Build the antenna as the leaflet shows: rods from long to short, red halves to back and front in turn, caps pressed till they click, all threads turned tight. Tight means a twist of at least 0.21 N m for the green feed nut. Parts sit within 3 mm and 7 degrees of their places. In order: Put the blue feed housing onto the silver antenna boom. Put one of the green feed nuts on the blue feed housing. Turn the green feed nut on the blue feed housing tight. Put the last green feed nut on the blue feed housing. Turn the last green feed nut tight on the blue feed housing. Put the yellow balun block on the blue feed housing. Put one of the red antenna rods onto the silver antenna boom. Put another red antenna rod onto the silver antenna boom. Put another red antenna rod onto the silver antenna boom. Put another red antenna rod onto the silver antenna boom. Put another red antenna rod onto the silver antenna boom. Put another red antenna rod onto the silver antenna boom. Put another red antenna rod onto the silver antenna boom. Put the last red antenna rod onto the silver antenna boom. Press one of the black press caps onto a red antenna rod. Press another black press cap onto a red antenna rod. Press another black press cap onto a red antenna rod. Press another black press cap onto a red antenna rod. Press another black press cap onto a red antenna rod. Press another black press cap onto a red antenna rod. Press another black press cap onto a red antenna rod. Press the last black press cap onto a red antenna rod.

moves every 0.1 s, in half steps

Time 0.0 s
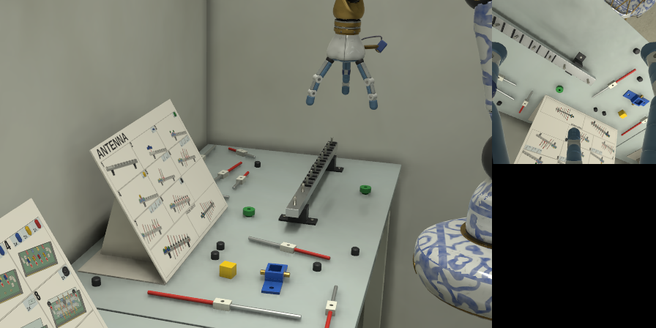C519 R556598674500600501479501402142t500418647i571541647m429541647e613529615

hold
R500494500
R500480500e500482500
R500464500e500464500
R500452500e500456500
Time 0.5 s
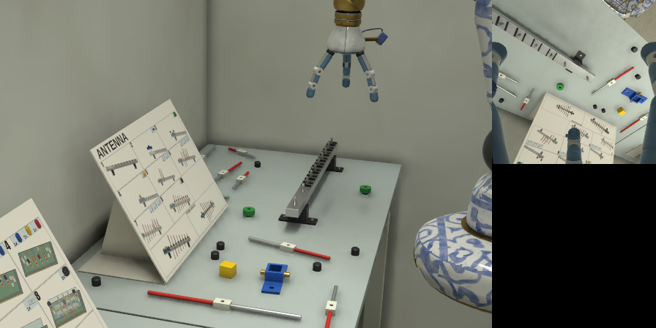C519 R556593674500600501479501402142t500418647i571541647m429541647e613525615

R500450500e500458500
R500454500e500458500
R500466500e500458500
R500482500e498470500
R500496500
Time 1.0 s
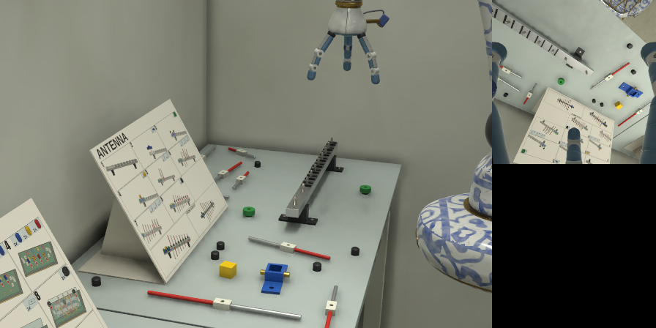C519 R556584674500600501479501402142t500418647i571541647m429541647e613515615

hold
hold
hold
R485516474t500502500i499499500m501499500
R471534447t500507500i494497500m506497500
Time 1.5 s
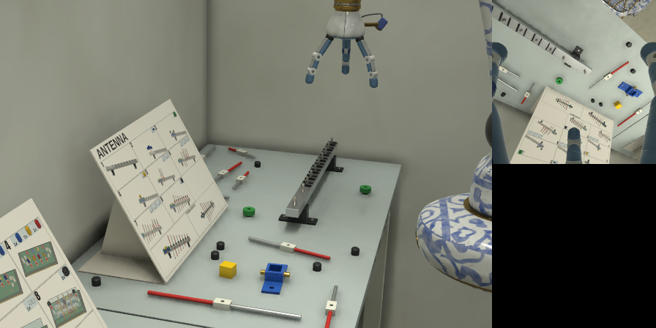C519 R554587670500600501479501402142t500420647i570540647m430540647e613515615

R458548427t500512500i490494500m510494500
R452556417t500511500i490495500m510495500
R448560411t500509500i491495500m509495500
R448560409t500506500i491495500m509495500
R450560409500500500500t500504500i491494500m509494500
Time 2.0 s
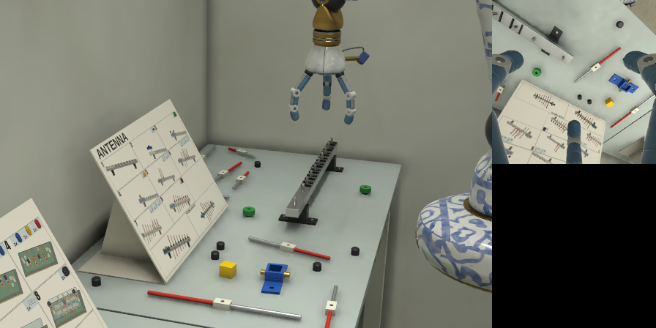C519 R541601649500600501479501402114t500434647i556533647m444533647e610515611

R448558409t500505500i491495500m509495500
R448560409t500507500i491495500m509495500
R448560411t500508500i491495500m509495500
R450558413t500508500i491494500m509494500
R452554417t500508500i490494500m510494500
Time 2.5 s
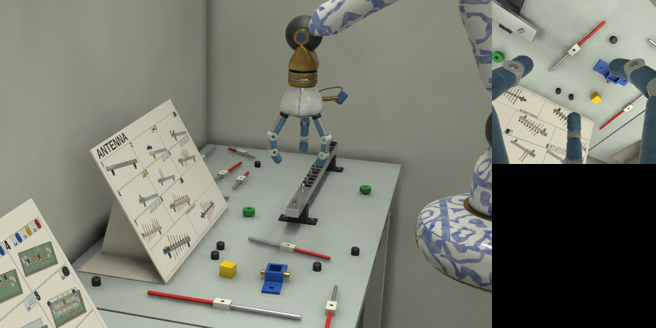C519 R526619623500600501479501402084t500445647i541524647m459524647e598519607

R458546429t500508500i490494500m510494500
R469536447500500502500t500508500i495497500m505497500
R483520470t500510500i495497500m505497500
Rt500512500
R500498500t500503499i493496498m507496498
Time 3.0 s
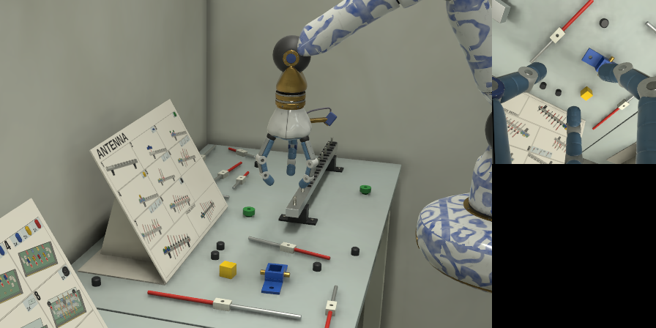C519 R520625613500600501479501402062t500459647i533519647m467519647e591522603

Rt500512497i482490494m518490494
Rt500503499i497499499m503499499
Rt500510498i493496498m507496498
Rt500498502i509505503m491505503 B499502496
Rt500497501 B495509485
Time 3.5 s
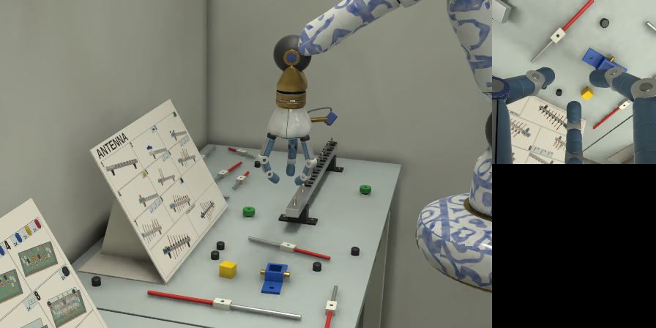C519 R521625614500600501478501402046t500467646i526515645m474515645e591522603

B491516474
B490519470
B492515476
hold
hold
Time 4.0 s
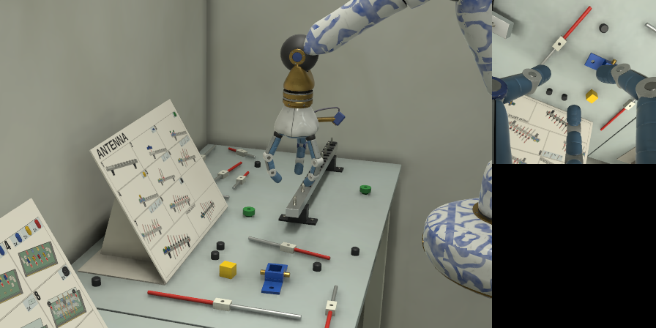C519 R524625615500600501471501404055t500464646i531518647m469518647e594522600

hold
hold
hold
hold
R498502498
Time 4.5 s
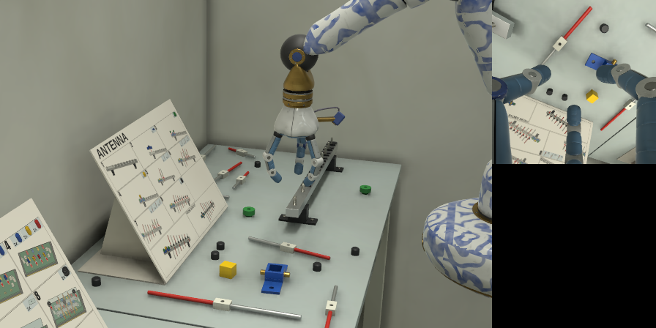C519 R524625615500600501471501404055t500464646i531518647m469518647e594522600

R492518478500498500500
R483538458500496500500
R477554442500494500500
R473564431500492500500
R470566429498492500500
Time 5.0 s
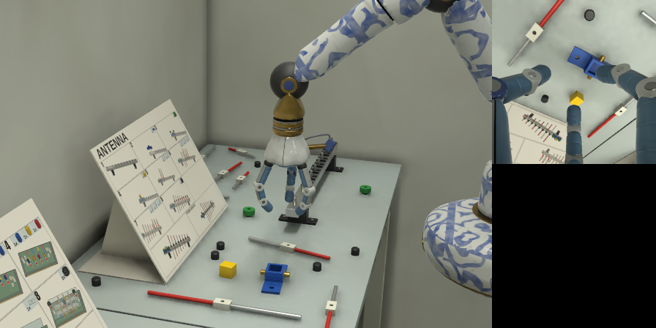C519 R518638601500600501476501403055t500464646i531518647m469518647e586527596

R473564431498492500500
R477552442
R483540456500496502500
R491522476
hold
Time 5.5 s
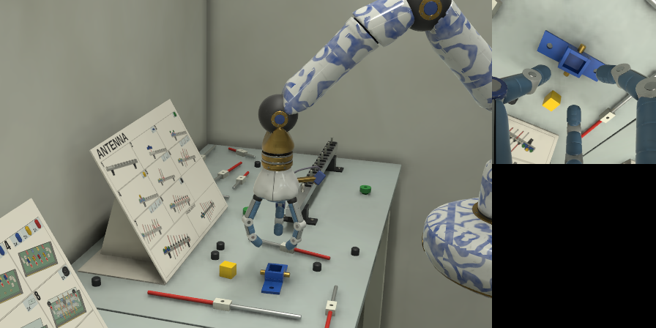C519 R513649590500600500480501402055t500464646i531518647m469518647e577535591

hold
R500498500
R500506500
R502538500
R502572502498498500500
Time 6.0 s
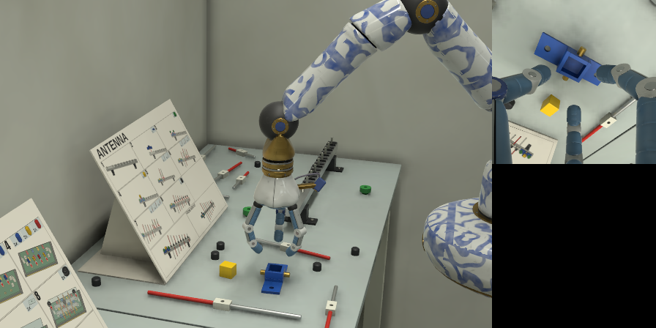C519 R514655590500600500480500402056t500464646i531518647m469518647e575536591

R500578502
R500562502
R502532500
hold
R500500500
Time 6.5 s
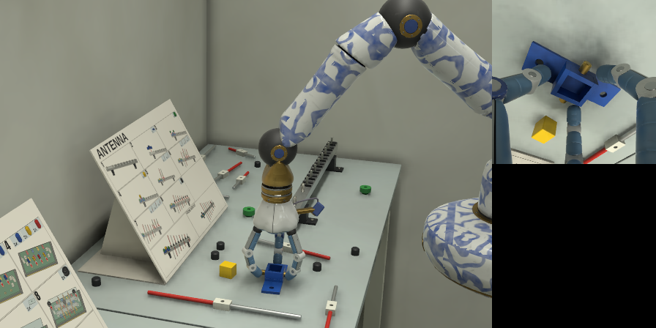C519 R514666590500600499481499402056t500464646i531518647m469518647e569543591

hold
Rt500502500i497498500m503498500
Rt500504500i495497500m505497500
Rt500504500
Rt500504500i495497500m505497500
Rt500504500i495497500m505497500
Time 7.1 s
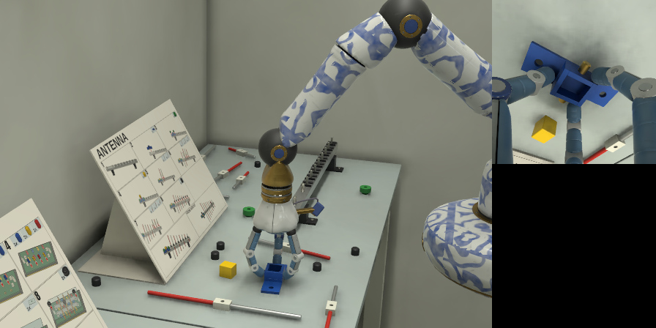C519 R513666590500600499481499402044t500469646i525515647m475514647e569543591

Rt500504500i495497500m505497500
Rt500504501i500500499m501500500
Rt500504500i500501499
Rt500510496i484492493m516492493
Rt500520490i470483483m530483482
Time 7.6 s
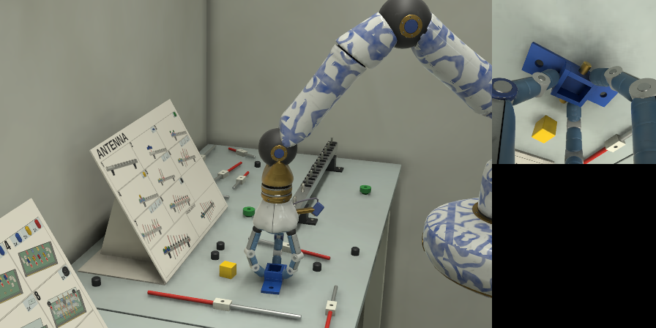C519 R513666590500600499481499402039t500474646i524514646m476514647e569543591

R502494500t500528485i461478473m538478472
R502466502t500526486i462480474m537480474
R502436508500502500500t500526486e532466495
R507414526i463481475e542456505
R511410548500502500500m538482474
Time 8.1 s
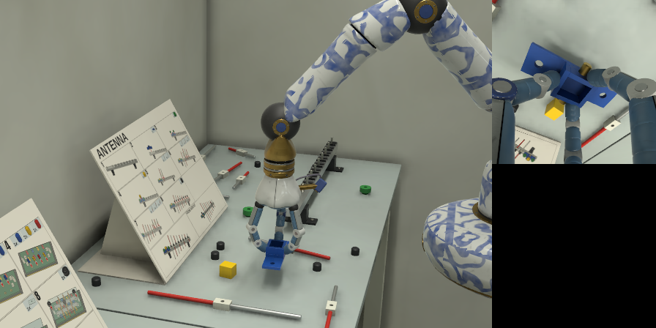C519 R514651594499600499480499402034t500475645i522512646m477511646e575536592

R516426578500504498500
R522450600500504498500
R524472612500504498500
R524486616500504500500
R526494615500506500500
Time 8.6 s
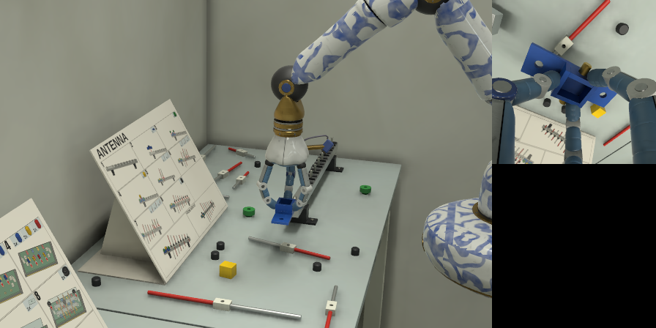C519 R521641622499600499476499403034t500476645i523512646m477512646e583529604

R526496615
R524494616502504498500
R524494616502504500500
R524496612500504500500
R524496606500504500500e499512540
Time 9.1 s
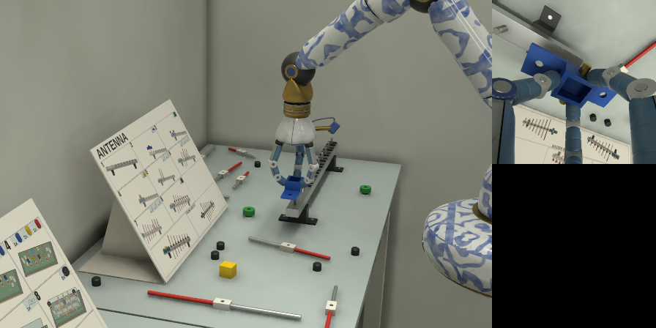C519 R528640653500600499472499404034t500476645i523512646m477512646e585530617

R520496590
R515496568502502500500t500525487i462482475m538483474
R509498538
R502498512
hold
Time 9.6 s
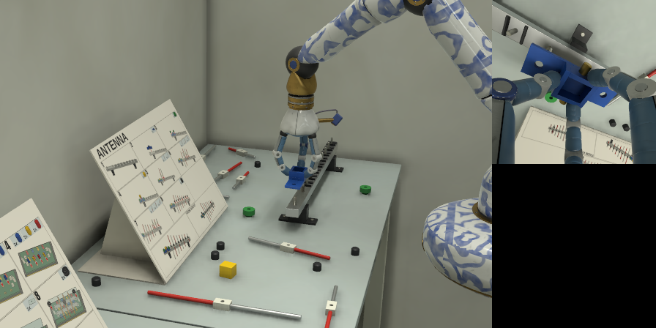C519 R531640665500600499471499404034t500476645i523512646m478512646e585533623

hold
R502510496498500498500
R504520494496500498500
R504522496496502498500
R502522498
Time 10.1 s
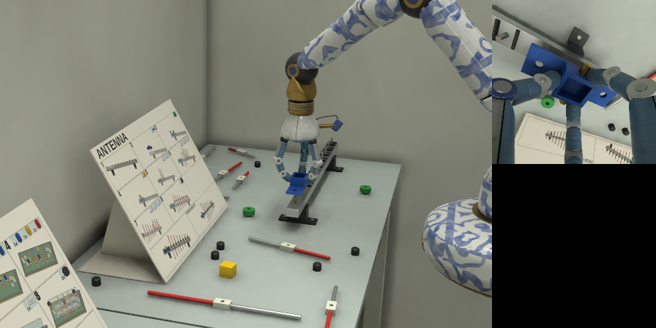C519 R532644664501600497470498405034t500476645i523512646m478512646e584534624

R500526500500500500500
R500530500
R500530500i461482474m539483474
R500524500
R500514500
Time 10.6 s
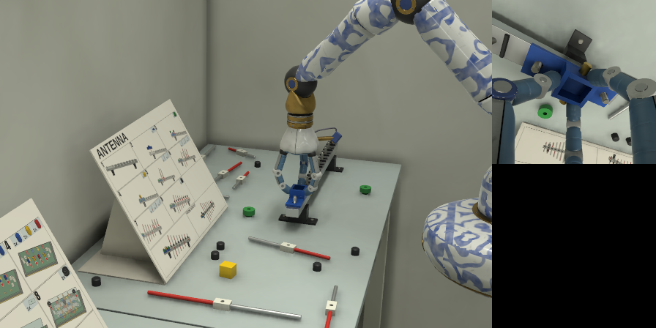C519 R531651664501600497470498405034t500476645i523512646m478512646e581537626

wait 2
Rt500513495i478490490m522491490
Rt500501500i499500500m501500500
Rt500499500i501500500m499500500
Rt500499500i501500500m499501500
Rt500498500i501501500m499501500
hold
Rt500499499i500501499
hold
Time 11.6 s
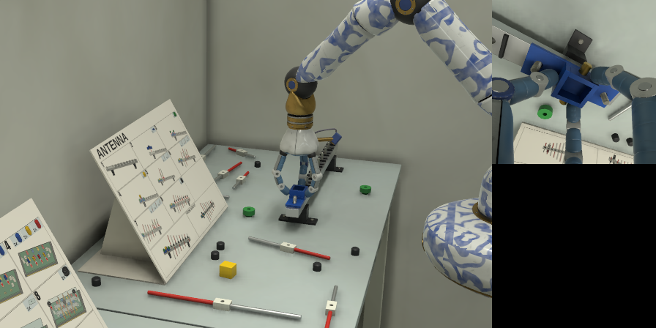C519 R531651664501600497470498405041t500472645i526514647m475514646e581537626

R498482500t500501500
R494452502500498500500t500501500
R468448509502492498500
R428474518504488498500t500498501i501501501m498501500
R398508522504484496500t500497501
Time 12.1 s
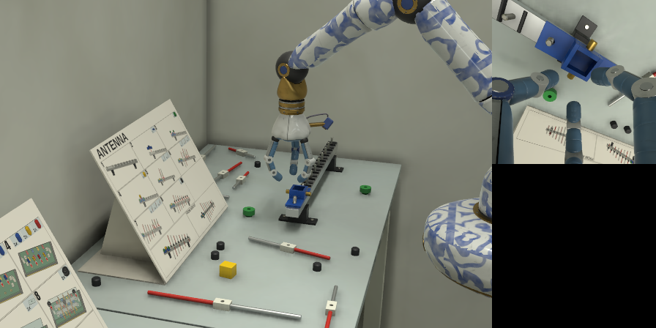C519 R524643666502600499475499403041t500473645i526514646m475514646e579539626

R394528522504482496500t500496501m498501500
R406534520504484498500t500497501i501501500m499501500
R424532516504488500500
R450524509502492500500
R478512504
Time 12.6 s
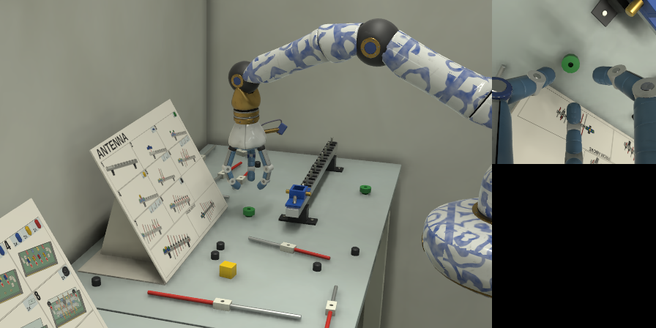C519 R502650671506600502487502401047t500469646i527516647m473515647e565561631

R494502500
hold
R500500500
R502520504
R504554506
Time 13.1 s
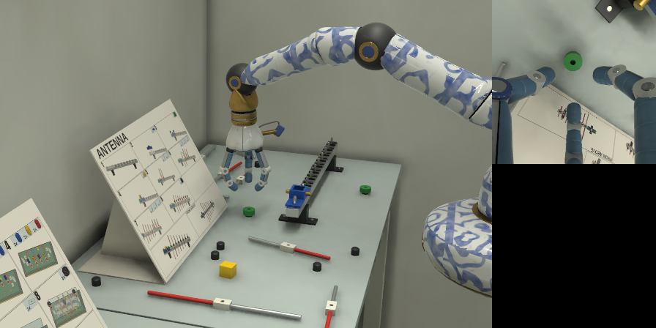C519 R501652671505600502488502401047t500469646i528516647m473516647e564562631

R506572506e488530502
R504568504
R502548500
R502528500
R502514500
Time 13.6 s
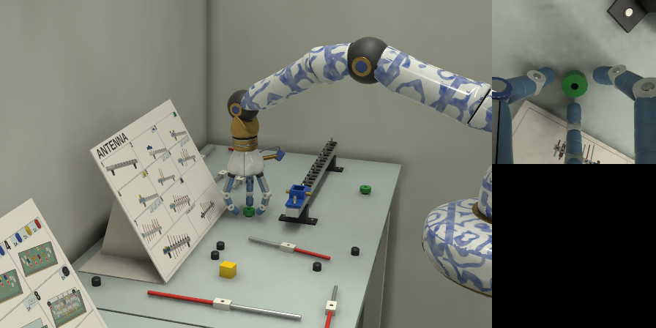C519 R502667672505600502488502401047t500469646i528516647m473516647e562569632

hold
hold
hold
Rt500505500i496498500m504498500
hold
Rt500505500i496498500m504498500
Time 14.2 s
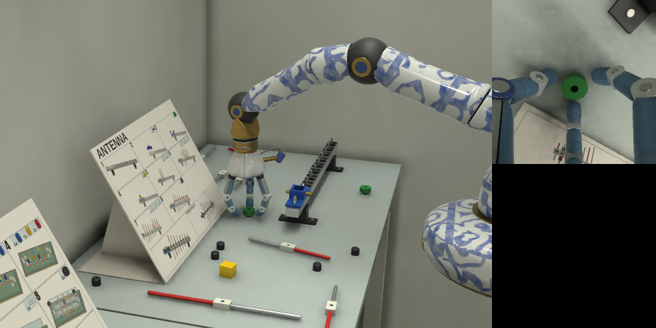C519 R502667672505600502488502401043t500471646i526515647m474515647e562569632

Rt500505500i496498500m504498500
Rt500505500i496498500m504498500
Rt500505500i496498500m504498500
Rt500505500i496498500m504497500
Rt500505500i496498500m504497500
